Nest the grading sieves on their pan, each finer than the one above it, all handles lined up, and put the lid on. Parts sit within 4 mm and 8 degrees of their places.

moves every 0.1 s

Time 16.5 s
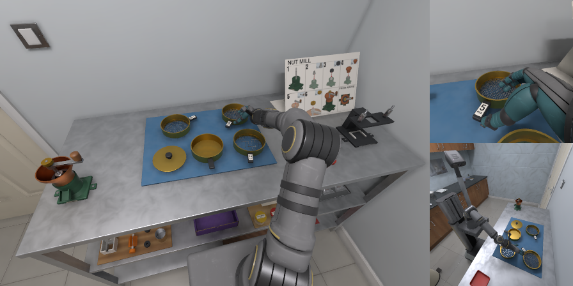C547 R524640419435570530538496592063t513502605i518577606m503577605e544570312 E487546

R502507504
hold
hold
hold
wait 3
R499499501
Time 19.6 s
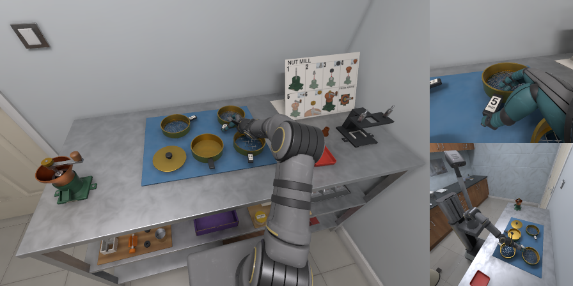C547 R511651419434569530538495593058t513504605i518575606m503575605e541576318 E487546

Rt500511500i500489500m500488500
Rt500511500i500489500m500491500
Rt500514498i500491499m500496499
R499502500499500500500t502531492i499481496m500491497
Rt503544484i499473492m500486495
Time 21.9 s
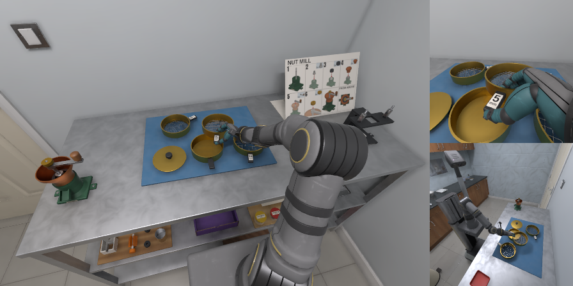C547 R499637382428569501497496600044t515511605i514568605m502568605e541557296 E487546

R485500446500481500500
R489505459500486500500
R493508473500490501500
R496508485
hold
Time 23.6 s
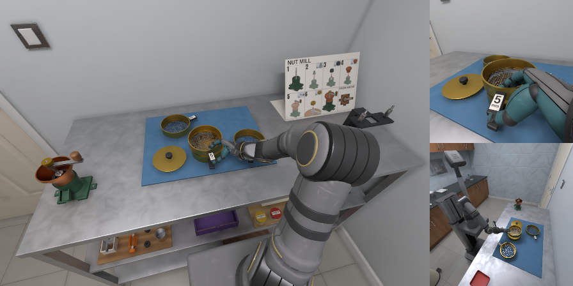C547 R495642364427567487476493597044t507511604i517567605m503569605e542556294 E487546

R500507500
R501506501t508543484i500472492
R500505501
R500503501
R500502500
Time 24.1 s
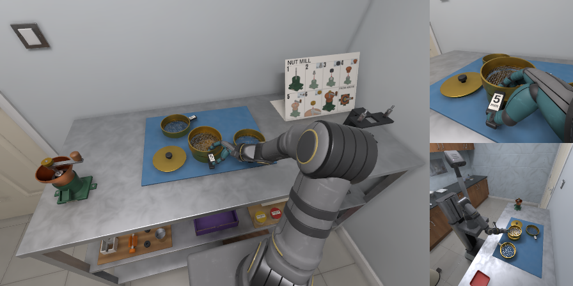C547 R495644365427567487476493597045t508511604i519567605m504569606e543557296 E487546

Rt508543483
hold
hold
R500498500
R500495500t507544483m499482494
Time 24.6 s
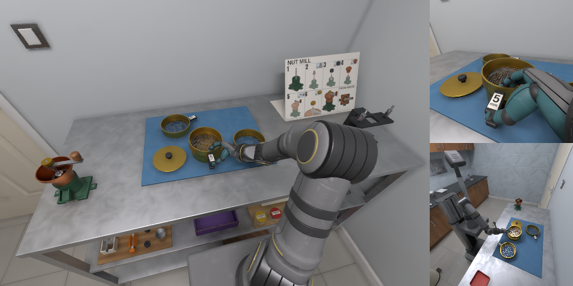C547 R495645365427567487476493597045t511511604i519568605m504569606e543557296 E487546

R500492500
R500490500
R500491500
R500492500
hold
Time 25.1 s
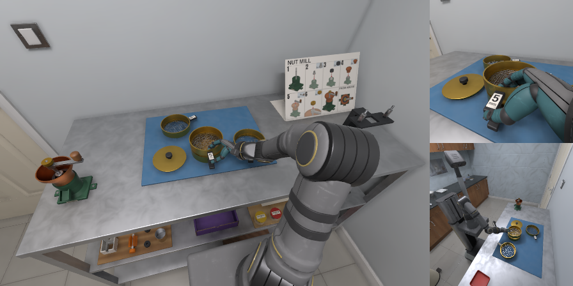C547 R494642364427567487476493597045t514511604i519568605m503568605e542556294 E487546

hold
R501498501
hold
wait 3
R501500501500501501500
R502500501499501501500
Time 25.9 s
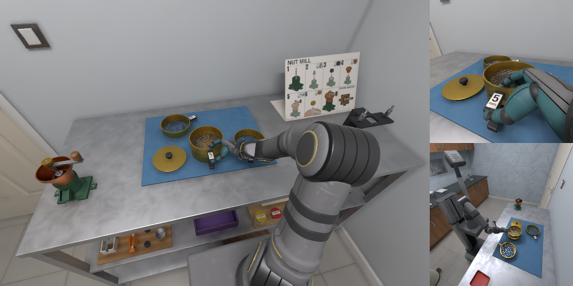C547 R495641365427567487476494597045t514511604i519568605m503568605e542556294 E487546

R502502501
R502502501500501501500
R501504500
R501505500
R501506500t502544483m500484496
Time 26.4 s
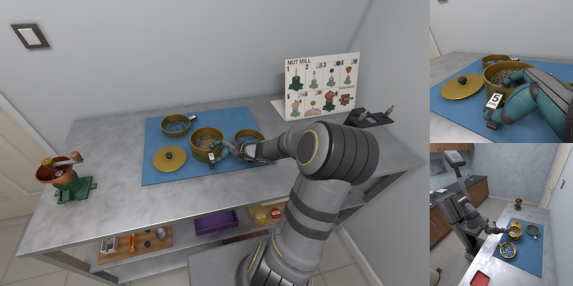C547 R495643365426566487477494597045t515511605i519568605m503568605e543557295 E487546

R501506500
R501505501
R500504501
hold
hold
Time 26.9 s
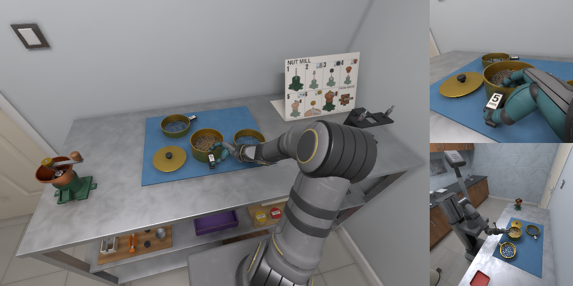C547 R495645365426566487477494597045t514511604i519567605m503568605e544558296 E487546

hold
R501499500
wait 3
R500500500499500500500t501534490i499478495m500487497
Rt500512498i500492499m500496499
Rt500499500i500501500m500501500
hold
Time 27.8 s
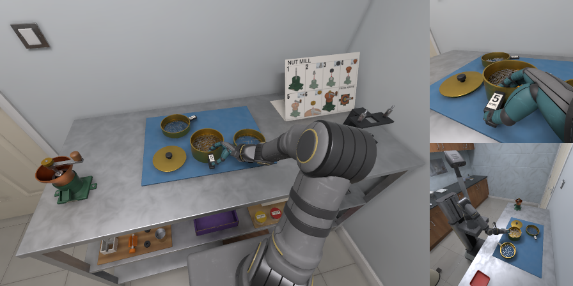C547 R495645365426566486477495597047t513509604i518568605m503569605e544558297 E487546

Rt501499500i500502500m500502500
Rt500499500i500502500m500502500
Rt500495499i500505500m500506500
Rt500492500i500508500m500508500
Rt499496500i500505500m500505500
Rt499500500i500501500m500501500
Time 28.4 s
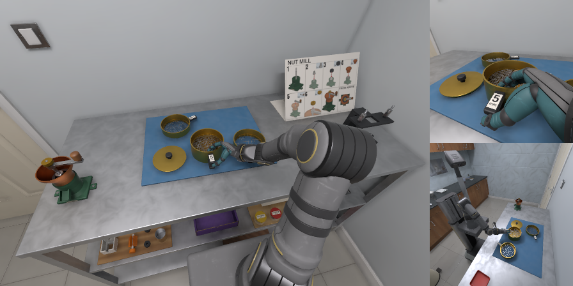C547 R495645365426566486477495597062t513502604i518577605m503577605e544558297 E487546

R500498501t499499500i500501500m500501500
R500492501
R500484501m500501500
R496475505501498496500
R492470510503496491500
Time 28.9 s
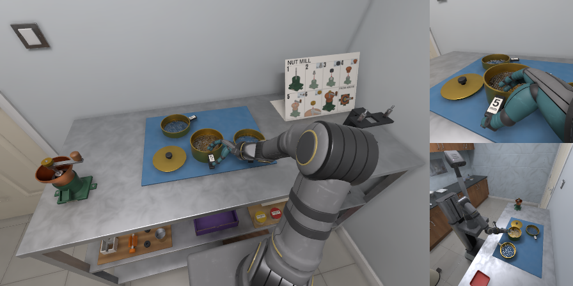C547 R495642365426566486477495597064t512501604i518577605m503577605e542556294 E487546

R486471516504493485500
R482476520505491481500
R479483523506490478500
R478487525507490477500t500504500i499498500m500497500
R478491525508489477500t500510500i499492500m500492500
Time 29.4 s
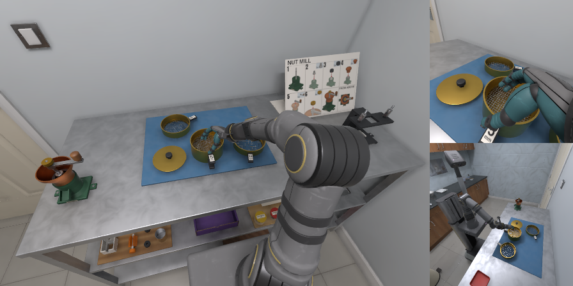C547 R489633372447583483465496593063t512501604i518577605m503577605e536554292 E487546

R479494524509489478500t500513500i500488500m500488500
R478496524510489478500t500513500i500489500m500488500
R478498523511489479500t500506500i500493500m500493500
R478499523512489479500t501510499i500494499m500497499
R478501523512489479500t500499500i500498500m500498500
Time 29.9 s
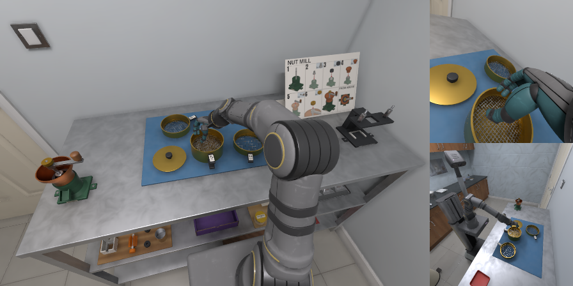C547 R481632382476596489450497586036t513516604i518564605m503564605e529556297 E487546

R478502523513489479500t500501500i500498500m500499500
R478503522513490480500t501513497i500489498m500493499
R479504522514489481500t500501500i500498500m500498500
R479504521514489481500t500508499i500495499m500497499
R479506521515489481500t499494502i500504501m500501501
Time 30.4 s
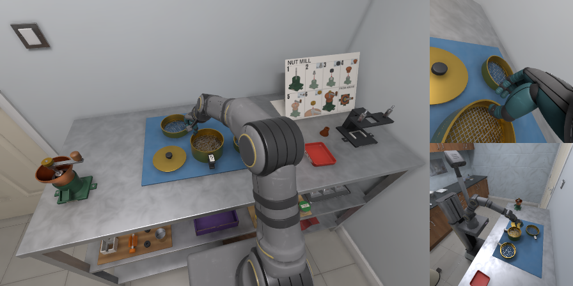C547 R474634391503600505437498577024t513522603i518558605m503560605e520560302 E487546

R479507521516489482500
R479508521516489482500t500495501
R479509521517489483500
R480511521517488483500
R480512520518488484500
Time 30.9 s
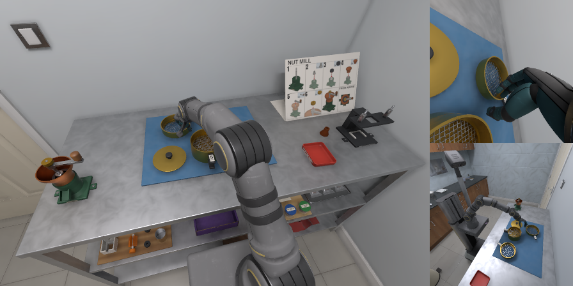C547 R466637400524593528426499567030t513518605i518560605m503560606e509566305 E487546

R482514519517489486500
R484516517515491488500
R488516513512493491500
R492514509509495494500
R496509505505497496500
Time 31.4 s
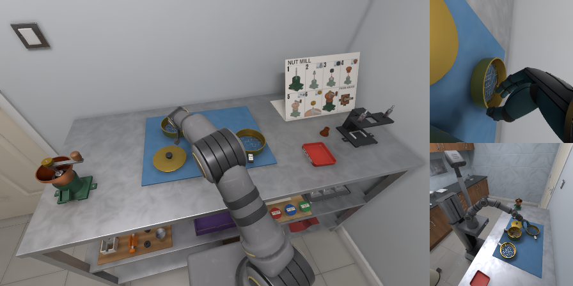C547 R460643407534581548418500557030t513518605i518560605m503560606e499572306 E487546

hold
hold
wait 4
R502500500
hold
hold
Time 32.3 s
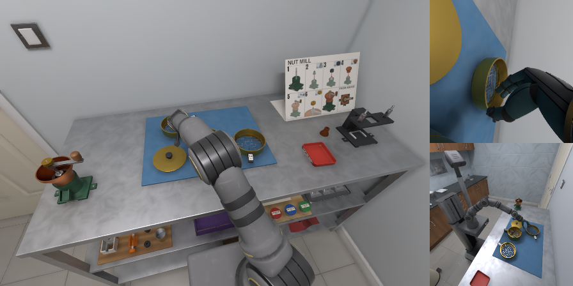C547 R460644407534579550417501556030t513518605i518560605m503560606e498573306 E487546

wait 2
R503502503
R505505506
R508511511501500501500
R509517514
R508521513
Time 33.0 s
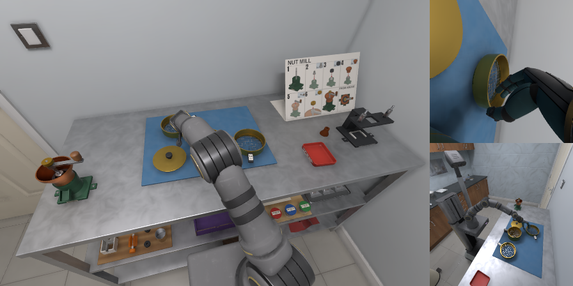C547 R462647410534579551417500556030t513518605i518560605m503560606e498575308 E487546

R506521510t500504500i500497500m500496500
R504517506t500506500i500495500m500494500
R503512503t500506500
R501507501t500505500i500495500m500494500
Rt500505500i500495500m500494500
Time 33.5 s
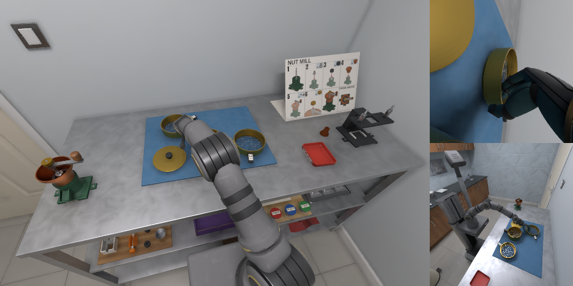C547 R463653413534579551417499556019t513524605i518555605m503554606e498579312 E487546

Rt500505500i500495500m500494500
Rt500505500i500495500m500494500
Rt500505500i500495500
Rt500503499i500498499m500498499
Rt501512496i500492497m500495498
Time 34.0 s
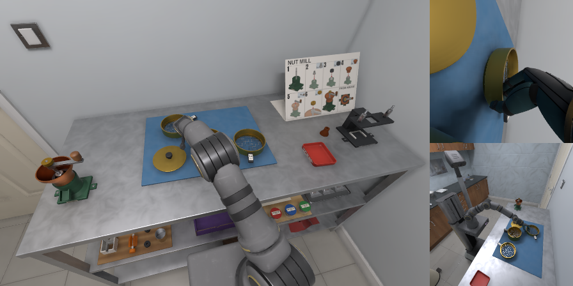C547 R463654412534579551417499556005t513530605i518548605m503547606e498579312 E487546

Rt500505500i500495500m500495500
Rt499498500i500498501
Rt500504498i499500499m500498498
Rt502516493i499493496m501496496
Rt503525488i499488493m501493495
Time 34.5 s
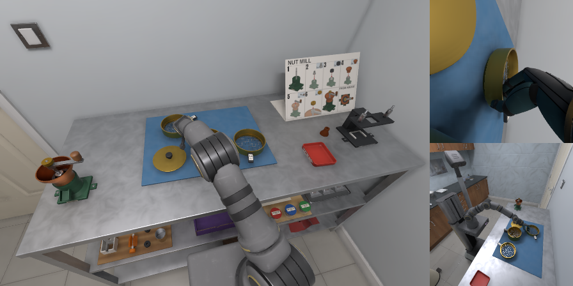C547 R463654412534579551417499556001t513532604i517545605m503545605e498579312 E487546

R501499500
R500499499i499487494m500492496
R499498498500502500500
R497498495500506499500m500491496
R494498493500510499500
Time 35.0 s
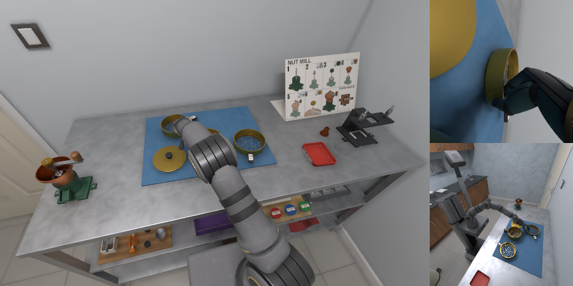C547 R463654411536579550419500558000t513534603i514545604m503545605e497579311 E487546

R491498490500515500500
R487498487500519500500
R483498486500523500500
R481498486500524500500
R479498487501525500500
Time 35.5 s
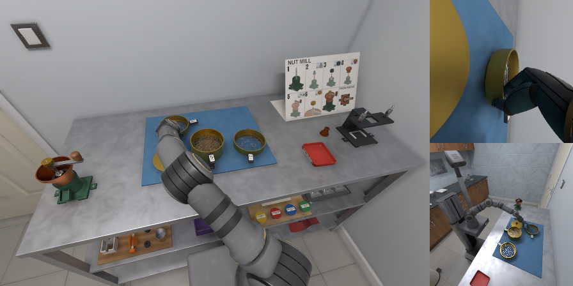C547 R457653406548579538437501578000t513534603i514545604m503545605e484586303 E487546

R479498488501524500500
R480499490501522500500t502521490i502486493
R483499492501519500500
R487500494500515500500
R491500496500511500500t500522489i496490495
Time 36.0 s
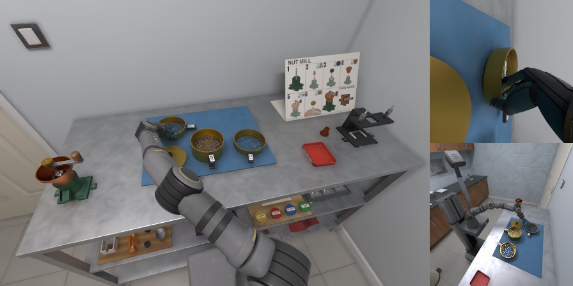C547 R451653403556579524461500592000t515533604i523543604m503544605e478598302 E487546

R494501497500507500500t499512495i496494497m500496498
Rt500501500i499500500m500501500
Rt500499500i501501500m500501500
Rt501499500i501502500m500502500
Rt501498500i501502500m500502500
Rt501498500i500503500m500503500
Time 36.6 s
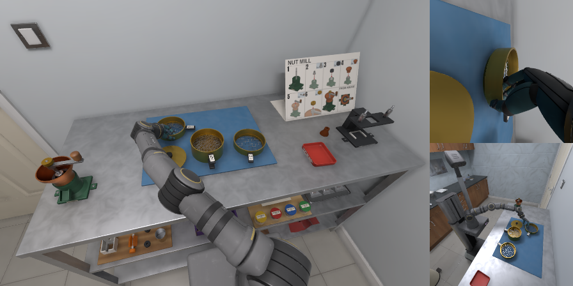C547 R449654402558579522465500594003t515531604i522547604m503547605e478602304 E487546

Rt500497500i500503500m500503500
Rt500498500m500504500
Rt499498500i498502501
Rt498499500i498502501
Rt498499500
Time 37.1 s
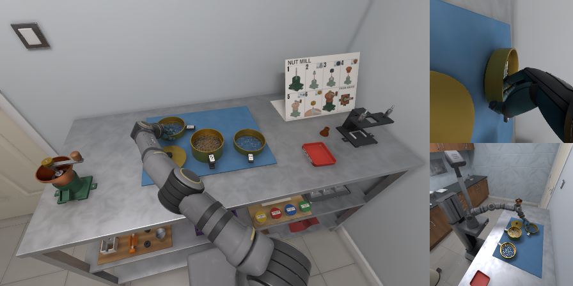C547 R449654402557579522465500594010t514528604i521551605m503551605e478602304 E487546

Ri498501500
Ri498501500
Rt500499500
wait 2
R501493500t500494500i500506500m501506500
R501486501t500488500i500511500m501512500
R502481501500498500500t500484500i500516500m500517500
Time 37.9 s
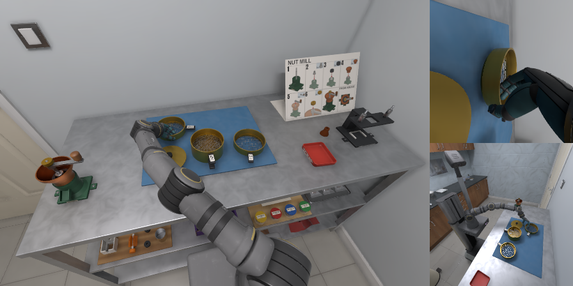C547 R449652402557579522465500594021t513523604i518556605m504556605e478601304 E487546

R504479502500495500500t500481500i500518500m500518500
R507482502500490500500t500484500i500516500m500516500
R510486504500484500500t500489500
R512490504500480500500
R514493505500477500500
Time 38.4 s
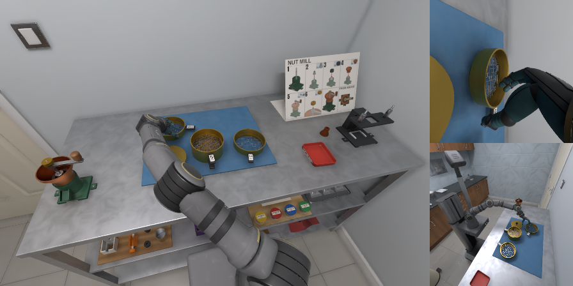C547 R452645404553579532449500586062t513502604i518577605m504577605e479591301 E487546

R515494505499476500500
R515495505499475501500
R515496505500475501500
R515497505500475501500
R515498506500476500500
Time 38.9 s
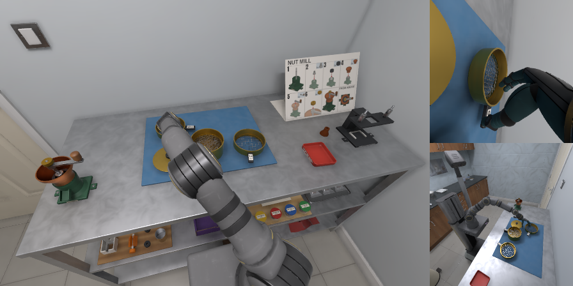C547 R457644406539579547423500564063t513501604i518577605m504577605e488578302 E487546

R515498506500476500500
R515498506500475500500
R515497506500475501500
R514496507500475501500
R514496507500475501500
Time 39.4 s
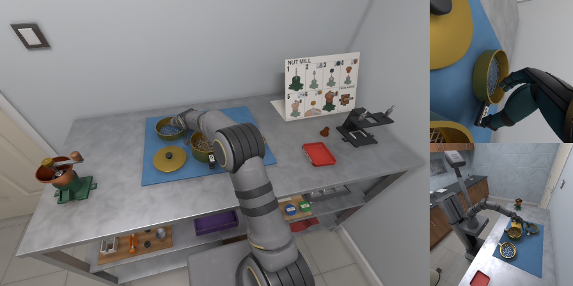C547 R462645408523579557407501536063t513501604i518577605m504577605e509572312 E487546

R515496508500475501500
R516497508500475501500
R516497508500477501500
R514498508500480501500
R511500506500485501500
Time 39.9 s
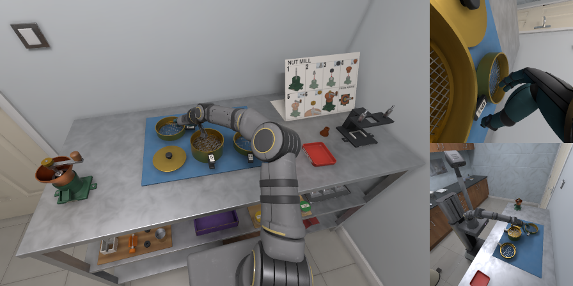C547 R466644411504579561400501505063t513501604i518577605m504577605e532580322 E487546

R508501504500489501500
R505501502
hold
hold
hold
hold
